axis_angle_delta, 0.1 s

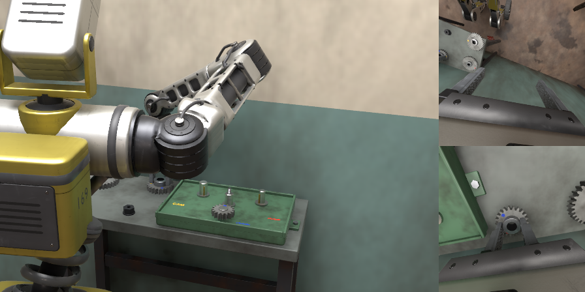R 448 -102 831, 0 0 -100, 16 99 0, 35. L 329 321 1155, 0 0 -100, 0 100 0, 110. Base. Camera -748 -353 1385, 93 8 -35, 10 -99 4

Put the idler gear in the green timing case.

right position: 0.0 -0.1 2.7; rotation: 0.00 -0.14 -0.99 3.5; gripper: 2.4
left position: 0.0 0.0 0.0
base: 0.0 0.0 0.0
